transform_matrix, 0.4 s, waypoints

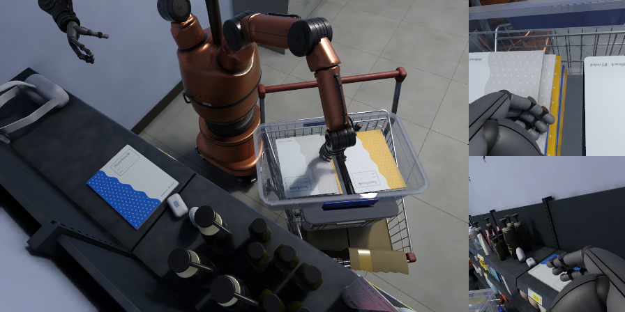R 433 -90 1265, -35 84 -40, 91 40 5, 81, tips 13 -10 103, 18 89 104, 3 90 105, -11 90 102. L 177 676 886, -21 54 -81, 14 84 52, 40, tips 12 -13 105, 18 -65 105, 3 -66 105, -10 -65 102. Camera 736 710 1757, -36 -36 -86, -57 81 -10
right matrix: -0.208 0.913 -0.350 0.433 0.351 0.404 0.845 -0.090 0.913 0.053 -0.405 1.265; gripper: 0.081; thumb: 0.013 -0.010 0.103; index: 0.018 0.089 0.104; middle: 0.003 0.090 0.105; ring: -0.011 0.090 0.102
left matrix: -0.966 0.144 -0.213 0.177 0.006 0.841 0.541 0.676 0.257 0.522 -0.813 0.886; gripper: 0.040; thumb: 0.012 -0.013 0.105; index: 0.018 -0.065 0.105; middle: 0.003 -0.066 0.105; ring: -0.010 -0.065 0.102

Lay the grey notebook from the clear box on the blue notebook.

right matrix: -0.208 0.913 -0.350 0.433 0.351 0.404 0.845 -0.091 0.913 0.053 -0.405 1.264
left matrix: -0.924 -0.241 -0.295 0.255 -0.353 0.833 0.425 0.583 0.144 0.497 -0.855 0.921; thumb: 0.013 -0.013 0.105; ring: -0.011 -0.066 0.102
